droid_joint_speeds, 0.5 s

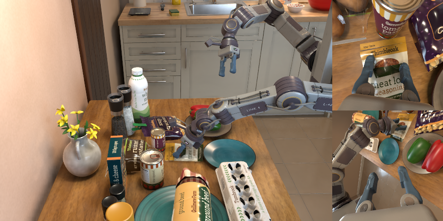R joints 136 36 60 96 33 -45 147, 433 -73 255, 12 66 -74, 53 -67 -52, 45. L joints 103 -4 16 47 4 -29 154, 616 94 17, 44 -24 -87, -47 -88 0, 56. Torso joints 428. Base. Camera 663 1025 725, 0 -87 -50, -100 1 -2

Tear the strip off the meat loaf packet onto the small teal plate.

[0.00, 0.00, 0.00, 0.00, 0.00, 0.00, 0.00, 0.37, 0.01, 0.00, 0.00, 0.01, 0.00, 0.01, 0.00, 0.36, 0.000, 0.000, 0.000, 0.000]
